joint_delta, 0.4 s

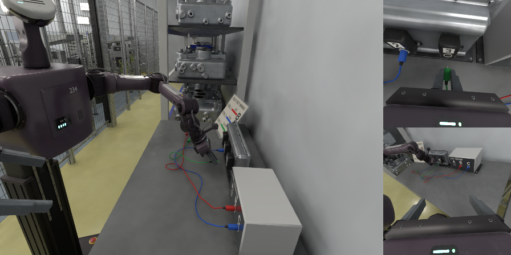R joints 86 129 -66 137 -47 51 -91, 333 -303 1173, 46 69 -56, 73 -65 -21, 110. L joints 84 50 -96 96 -58 -32 -42, 621 252 927, 56 10 -82, 18 -98 0, 16. Torso joints 741. Base. Camera 677 -549 1433, -19 90 -40, 97 22 3

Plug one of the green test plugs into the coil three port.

L496499497490516502483484
